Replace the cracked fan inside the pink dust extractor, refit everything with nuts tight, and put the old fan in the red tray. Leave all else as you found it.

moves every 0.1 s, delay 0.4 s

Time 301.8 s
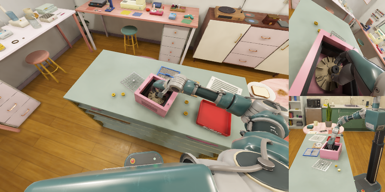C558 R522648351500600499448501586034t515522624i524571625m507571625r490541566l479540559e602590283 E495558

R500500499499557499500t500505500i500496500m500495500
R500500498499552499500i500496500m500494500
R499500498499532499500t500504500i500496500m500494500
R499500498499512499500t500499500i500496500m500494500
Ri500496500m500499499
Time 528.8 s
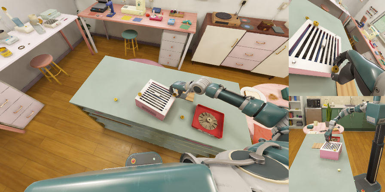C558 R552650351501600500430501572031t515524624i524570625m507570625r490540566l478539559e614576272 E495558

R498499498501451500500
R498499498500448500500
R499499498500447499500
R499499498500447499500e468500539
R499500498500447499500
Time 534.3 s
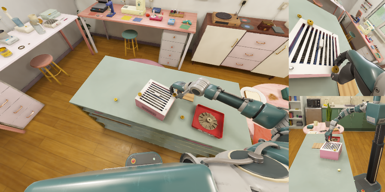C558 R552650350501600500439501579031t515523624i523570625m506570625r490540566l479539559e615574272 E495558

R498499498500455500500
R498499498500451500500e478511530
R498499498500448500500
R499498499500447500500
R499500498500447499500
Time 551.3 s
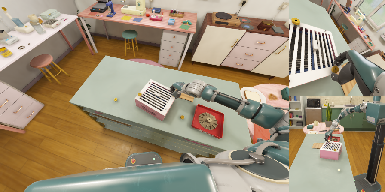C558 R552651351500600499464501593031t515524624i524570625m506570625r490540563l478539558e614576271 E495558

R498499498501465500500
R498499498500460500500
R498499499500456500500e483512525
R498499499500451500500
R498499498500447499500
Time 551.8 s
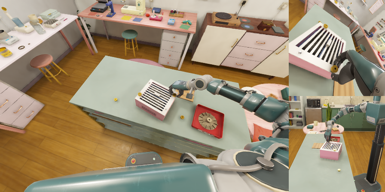C558 R552651350501600500415501553031t515524624i524570625m506570625r490540566l479539560e613574275 E495558

R498499497500446499500
R499499498501445499500e467504537
R500500498500445499500e466497538
R500501498500445499500t500504500i500495500m500496500
R501501498500445499500
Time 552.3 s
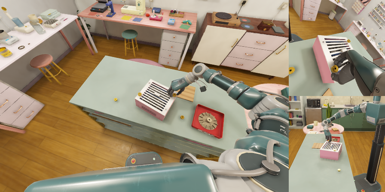C558 R552650350500600500405500469031t515524624i524570625m506570625r490540566l479539560e601581291 E495558

R501500499501454498500t500504500i500494500m500496500
R500500499501474498500t500499500i500494500m500496500e487496512
R500500498500491499500i500494500m500496500
Ri500500499m500496500
Ri499501499m500496500
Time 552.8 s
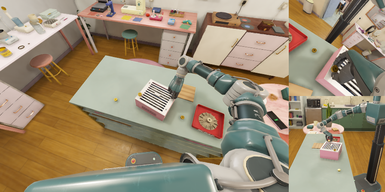C558 R552650350499600500466499406026t515526624i524566626m506567625r490540566l479539560e588580304 E495558

Rm500496500
Rt501504500i499497500m500500499
R499500499500508500500t501508498i500494499m500498498r500500498l500500498
R499500499500528500500t501508498r500500497l501500497
R499500499500546500500t501509498i499494499m500496499r500500497
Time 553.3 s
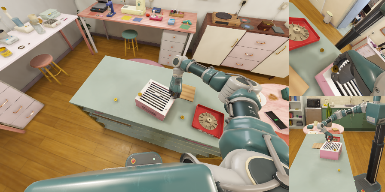C558 R553650350500600500489500401022t515525624i524563625m506562625r490540566l479539560e585579307 E495558

R499500499500553500500t501510498i498494498m500495498r500500497l501500497e527502476
R499500499500554500500t502512497i498493498m500494498r500500497
R498500500500554500500t503514496i499492497m500493497r500500497l500500498
R498500500501555501500t503516495i499491497r500500497l500500498
R499500499501555501500t503517495m500493497l500501498e532490463
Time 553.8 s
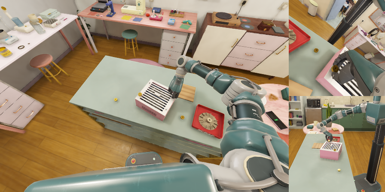C558 R553650350500600500445500416019t514527624i524561626m506562625r490540563l479539557e593580300 E495558

R499499499500552501500i498491497m500494498r500501498l500501498
R499500499500548501500r500501498l500501498
R499500499501545500500
R499500499500540500500t502515496i498492497r499501499l500501499
R499500499500535501500t502517495i498491497
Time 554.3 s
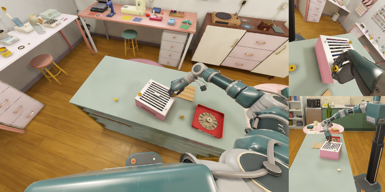C558 R552651350500600500400500492018t515528624i524561625m506561624r490540559l479539554e606578285 E495558

R498500499500532501500t502512497i499493498m499496498r500501499l500501499e505499489
R498500499500532501500r500502499e502509488
R498500499500533500500e499519487
R499499499500535500500t503514496i498492497m500495498e496527486
R499499500500539500500t504517495i498491497m500493498e490536488
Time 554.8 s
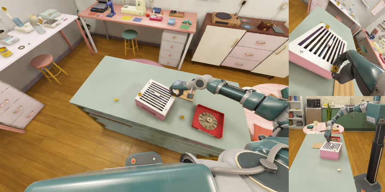C558 R552651351500600499424501565018t515528624i523561625m506561624r490541557l478541551e614572274 E495558

R500500500500546500500
R500499500500544500500m500494498
R500499500500527500500
R500499500500510500500
hold
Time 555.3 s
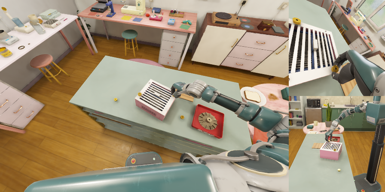C558 R552651351500600500476500597018t514527624i523561625m506561624r490543556l478542551e613583268 E495558

hold
R499499500499519499500
R499499500499535500500
R499499500500528500500
R499499500500512499500
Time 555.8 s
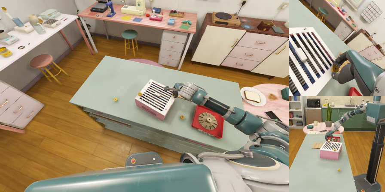C558 R553651351499600500517500599018t515527624i523561625m506561625r490543556l478542551e608592268 E495558

hold
hold
R500499499500519500500
R500499499500535500500
R499499499499528500500
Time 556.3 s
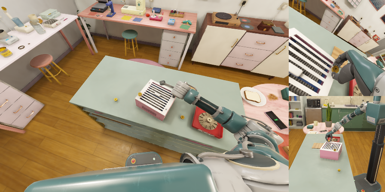C558 R553651351500600500550500587018t515527624i523560625m506561625r490543556l478542551e601600271 E495558

R499499499499512500500
R500499498m500492497
hold
hold
R500499498500517500500
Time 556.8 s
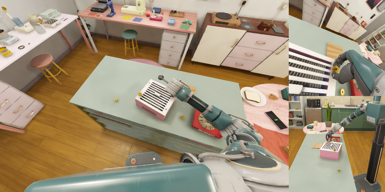C558 R553651351500600500575500566018t514528624i523559625m506562625r490543556l478542551e593607275 E495558

R500499498500531500500
R499499498500525500500
hold
R500499498500502500500t506516496m499490496
hold
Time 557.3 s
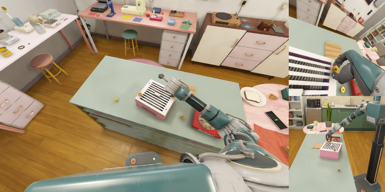C558 R553651351499600500586500551018t514528624i523559625m506562625r490543556l478542551e586611278 E495558

hold
Rt503508498i499497499m500496498
R499498498t499500500i499500500m501501500
Rt500499500i500501500m501502500
Rt500499500i500501500m500502500
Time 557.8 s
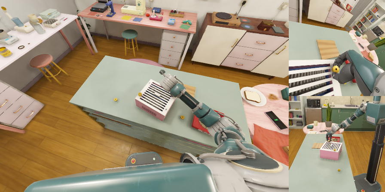C558 R553650350499600500593500537017t514528624i524559625m505562625r490543556l478542551e584612278 E495558

Rt500498500i500501500m500502500
Rt500498499i500502499m500503500
Rt501494500i500509500m500507500r500498504l500499503
Rt501496500i500511500r500499503
Rt501499501i500508501r500498507l501498506
R499499499i500502500l500499503
R499494499t501501500r500500504l500500503e503496504
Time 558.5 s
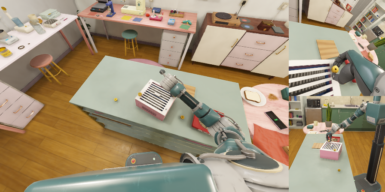C558 R553650350499600500593500537026t513524624i524563625m506566625r490543556l478541551e584612279 E495558

R499488499r500500502l500500502
R497485499500498499500r500500502
R491485500500496499500l501500502
R481488500500492500500
R470491501500488500500l501500501
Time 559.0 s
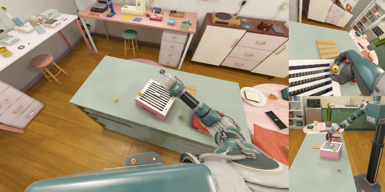C558 R553648350499600500593500537035t514522624i524572625m506572625r490541564l478540557e585611280 E495558

R458493502500484500500
R449496502500481500500
R442498502500478500500e479501516
R438500502500475500500e477499517
R437500503500474500500e475500517
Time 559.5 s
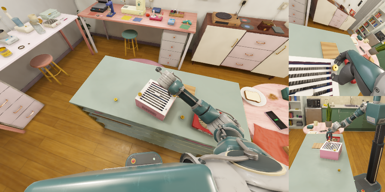C558 R543642351500600500586500550035t515522624i524572625m506572625r490541566l479539559e580611284 E495558

R437501503500474500500e473500516
R436501503501474501500e472499516
R436501503501474501500e472498515
R436501503500474501500e470496515
R438501503500474500500e470494514
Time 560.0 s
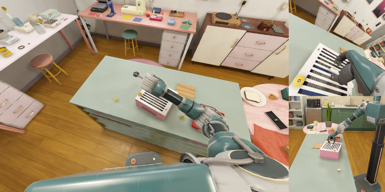C558 R512642353501600499557500582035t515522624i524572625m506572625r490541566l479539559e567611294 E495558

R443501502501474500500e474494513
R450501501501474501500e480493511
R458502502500474501500
R464504502500474501500
R467507501500474501500
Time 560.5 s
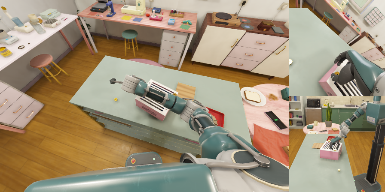C558 R479644355501600500512500599035t515522624i524572625m506572625r490541566l479539559e551609301 E495558

R470509501500474501500
R473511501501474501500
R477513501501474501500
R480516501500474500500
R482519500500474500500
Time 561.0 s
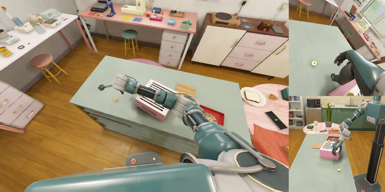C558 R458646357501600500464501593035t515522624i524572625m506572625r490541566l479539559e545605306 E495558

R484521500500474501500
R487523500500474501500
R489525500500475500500
R492526500500476500500
R494527499501478501500
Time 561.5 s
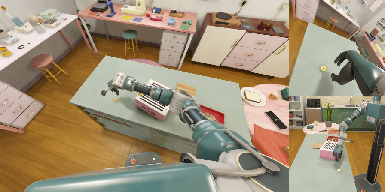C558 R448653357501600500428501569035t515522624i524572625m506572625r490541566l479539559e541603308 E495558

R497525499501480501500
R499520498501483500500
R499513499500487500500e483496500
R499508498500492500500e488494502
R500504499501495500500e493495502
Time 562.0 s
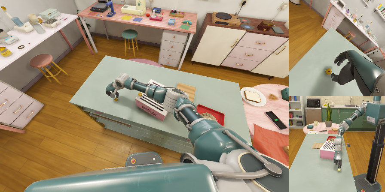C558 R442668358500600500404500527035t515522624i524572625m506572625r490541566l479539559e531601309 E495558

hold
R500499499500499500500
hold
hold
hold
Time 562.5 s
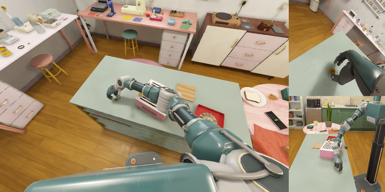C558 R442674358500600500400500510035t515522624i524572625m506572625r490541566l479539559e526599309 E495558

hold
hold
R501500499
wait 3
R501504499
R502509499t500502500i500498500m500497500
